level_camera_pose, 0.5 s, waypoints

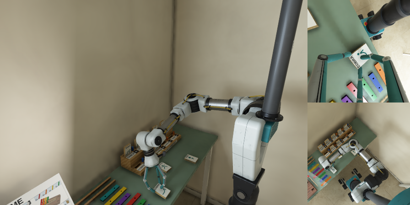R 30 808 820, 26 95 -17, -11 -15 -98, 43, tips 0 -34 199, 11 6 195, -28 22 199. Base. Camera 847, 0 35 94, 100 0 0
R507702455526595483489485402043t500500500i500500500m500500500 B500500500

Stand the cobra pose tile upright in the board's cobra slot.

R501691466491599508492508401028t500514498i501501500m514479496
